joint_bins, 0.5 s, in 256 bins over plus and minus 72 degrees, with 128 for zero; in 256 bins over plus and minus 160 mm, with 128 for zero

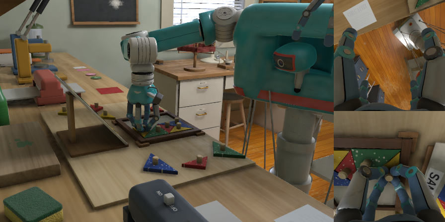R joints 50 61 -45 105 77 -96 118, 445 -314 37, -1 1 -100, 36 -93 -1, 8, tips 0 -11 122, 11 0 121, 0 10 122, -11 0 121. L joints 108 50 -67 95 -65 103 -17, 413 127 316, 0 0 -100, 0 -100 0, 126, tips 0 73 123, 73 0 123, 0 -73 123, -73 0 123. Torso joints 461. Base. Camera 1102 227 368, -78 -54 -31, -58 81 3

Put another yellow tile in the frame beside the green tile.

128 127 128 127 128 128 128 29 128 119 132 137 129 132 128 138 132 119 129 132 128 128 128 128 128 128 128 255 128 128 128 128 128 128 128 128 128 128 128 128 128 128 128 128
